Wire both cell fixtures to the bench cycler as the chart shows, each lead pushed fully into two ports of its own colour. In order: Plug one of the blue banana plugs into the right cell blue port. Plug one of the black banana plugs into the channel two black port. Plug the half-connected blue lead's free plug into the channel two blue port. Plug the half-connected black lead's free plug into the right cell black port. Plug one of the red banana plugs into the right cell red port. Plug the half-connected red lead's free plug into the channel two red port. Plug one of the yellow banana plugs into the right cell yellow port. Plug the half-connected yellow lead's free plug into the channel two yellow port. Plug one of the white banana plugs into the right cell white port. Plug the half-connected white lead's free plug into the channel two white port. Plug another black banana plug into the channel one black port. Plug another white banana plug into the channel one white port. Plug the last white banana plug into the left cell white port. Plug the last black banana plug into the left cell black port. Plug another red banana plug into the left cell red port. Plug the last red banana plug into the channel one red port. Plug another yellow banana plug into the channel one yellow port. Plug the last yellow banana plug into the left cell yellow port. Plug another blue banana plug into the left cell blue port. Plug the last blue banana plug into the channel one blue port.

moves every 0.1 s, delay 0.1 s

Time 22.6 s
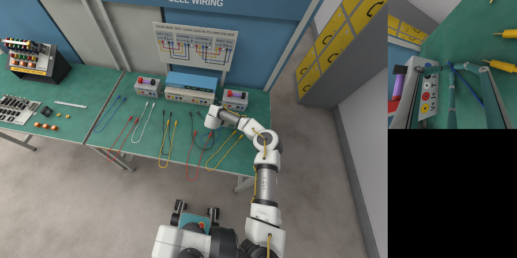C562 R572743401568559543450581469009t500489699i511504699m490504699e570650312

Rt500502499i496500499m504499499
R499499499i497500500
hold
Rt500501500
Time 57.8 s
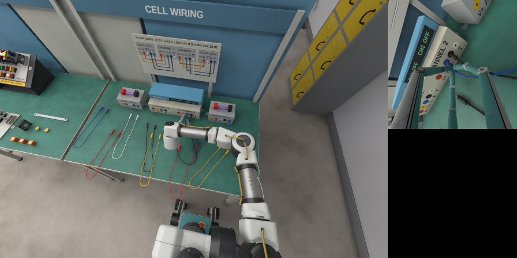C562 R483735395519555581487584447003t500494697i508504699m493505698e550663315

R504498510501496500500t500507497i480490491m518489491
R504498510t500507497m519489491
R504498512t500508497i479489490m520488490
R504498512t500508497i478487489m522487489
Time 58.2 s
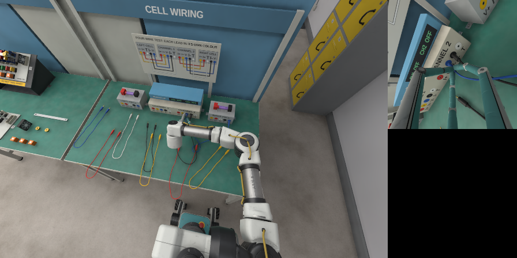C562 R483734397515555582489584446000t500498695i508504699m493505698e553662315

R504498511
hold
R503498507501501499500
hold
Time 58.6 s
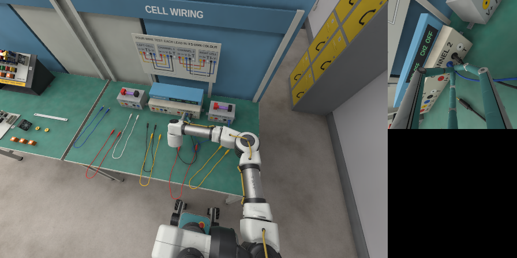C562 R483734399514555582490583446000t500500695i508505698m492506698e554662315

hold
R502499504
R501500501
R500501498
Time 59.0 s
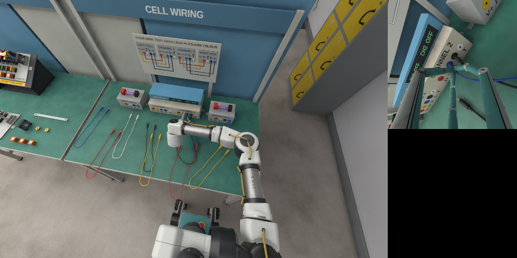C562 R483734399515555582490583446000t500500695i508506698m492506698e553662316

R499501496
R499501496t500510496i476486488m524486488
hold
hold
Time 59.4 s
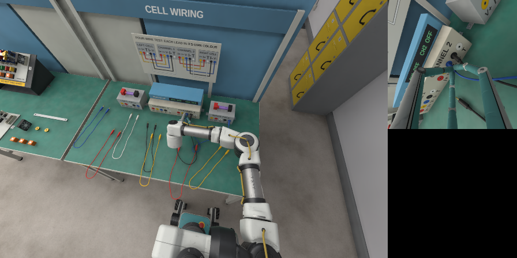C562 R483734397515554583490584447000t500498696i508503698m492504698e553662315

Rm524487489
R500498498t500505499i484492493m517492493
R500497497t500494502i497500498m503500498
R499493495t500487504i506505501m494505501
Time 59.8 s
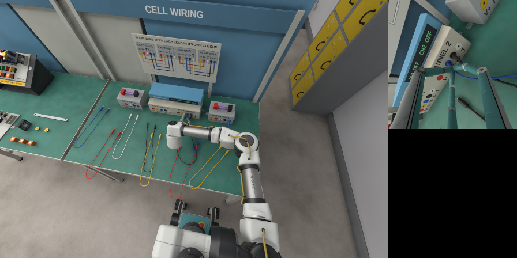C562 R483734397515554583490584447000t500499695i507502698m493502698e553663315

R497485489t500488503i507505501m494505501
R494477482500499500500i506504502
R492477474499493500500
R490483469498486500500e523482498
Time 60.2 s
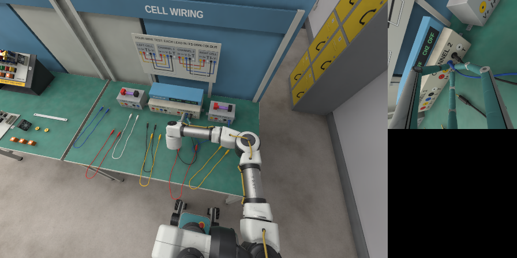C562 R483732395515554583490584447015t500486699i512507699m488507699e554660315

R489492465497480500500
R487496464497477500500
R486501463497476500500
R487504465497477500500
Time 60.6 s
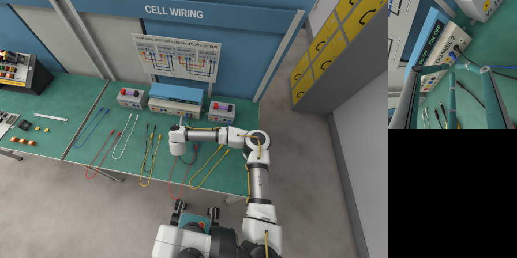C562 R478727383499556583501583444017t500485699i513507699m487507699e563655314

R487512468498483500500e517501496
R488518472
R490516481499496500500
R494509490
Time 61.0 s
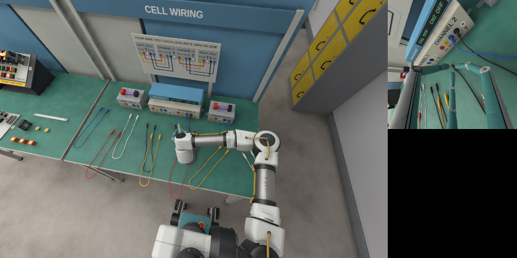C562 R473729373482558579513581443017t500485699i513507699m487507699e569655313

hold
hold
hold
R496505507
R492511514
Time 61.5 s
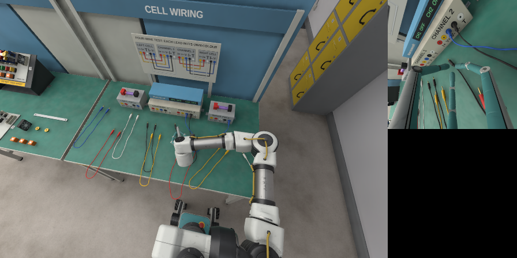C562 R472733369480559578514581443017t500485699i513507699m487507699e569656313

R489517520500499499500
R489518521
R490517521
R490517519
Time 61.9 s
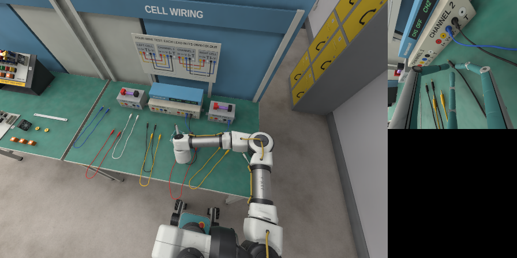C562 R469737375480559578515581443017t500485699i513507699m487507699e566660313

R492515514e491509501
R495512509e494507501
R497507503e498504500
R499503501e501503500
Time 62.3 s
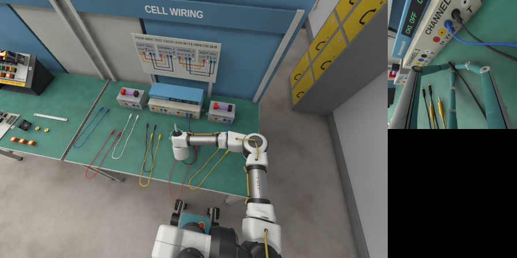C562 R466743381480559578515581443017t500485699i513507699m487507699e562663314

Rm499502501e502501499
Ri501503500m499503501
R500501500500500500500
Rt500502500i498502501m501502501
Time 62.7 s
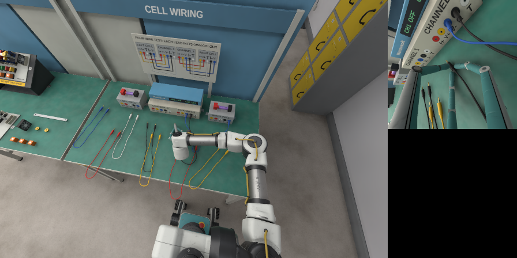C562 R466743381480559578515581443016t500485699i513505699m488505699e562663314

Rt500504500i497500501m503500501
Rt500504500i497500501m504500501
Ri497500499m503500499
Rt500502499i496500499m504500499
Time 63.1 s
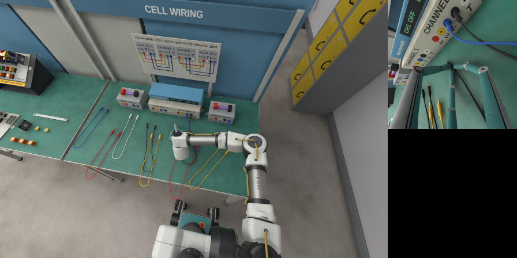C562 R466743381480559578515581443009t500489699i510504699m490504699e562663314

Rt500502499i496500499
hold
hold
hold
hold
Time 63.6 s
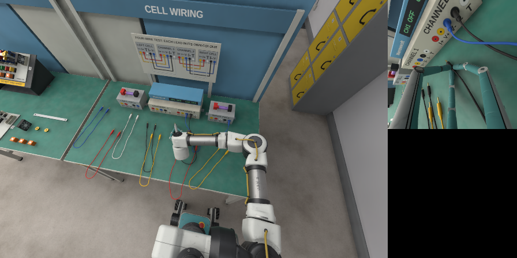C562 R466744381480559578515581443007t500490699i509503699m491503699e562663314

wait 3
R499499500
R499498500
R499497500
R499496499
R499493499
R499489499
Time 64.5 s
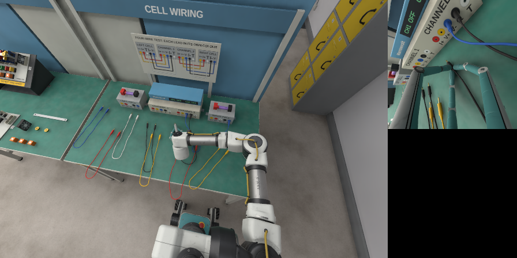C562 R466743381480559578515581443007t500491698i509504699m491504699e562663314

R499484499
R499481499
R499484499
hold
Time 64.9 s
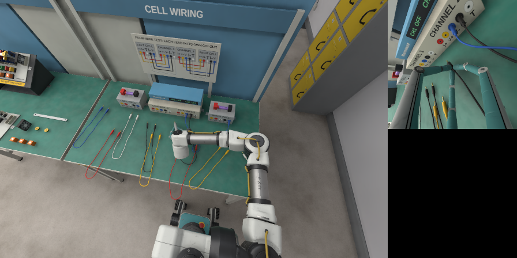C562 R466738381480559578515581443006t500491698i509504699m491504699e563661314

hold
hold
R509491498e511491498
R521483497e521484496
R533478496e534481492
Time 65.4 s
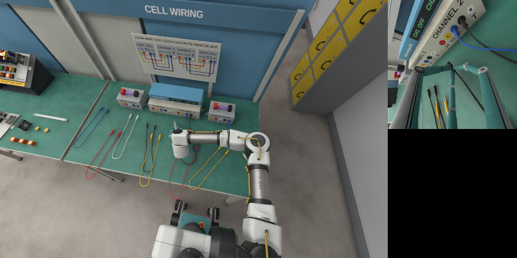C562 R467736381480559578515581443006t500491698i509504699m491504699e564659314

R539480495500502500500e538484490
R545486494501505500500e537489489
R551491493501509500500e536492488
R556495492501511500500e537496486
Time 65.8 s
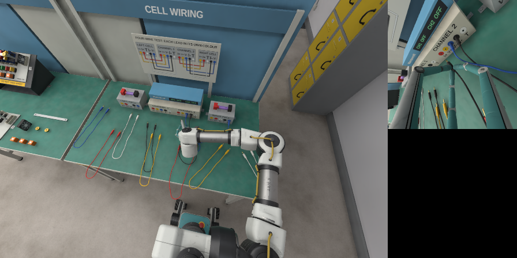C562 R478731380480559579514581443006t500491698i509504699m491504699e575653311

R558496493501512500500e536497485
R559497493502512500500e535497484
R559498493502512499500
R560498492501512499500
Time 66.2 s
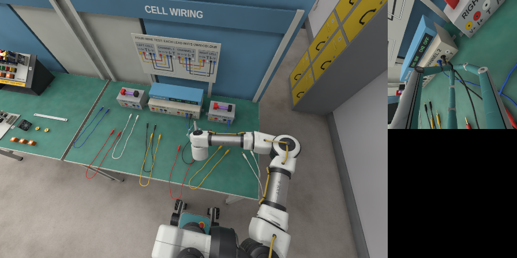C562 R500729378491557582506582443006t500491698i509504699m491504699e588652306

R559497492501512499500e535499479
R559497492501512500500e533498478
R559497493502512500500e532498477
R558498494502512500500e530499477
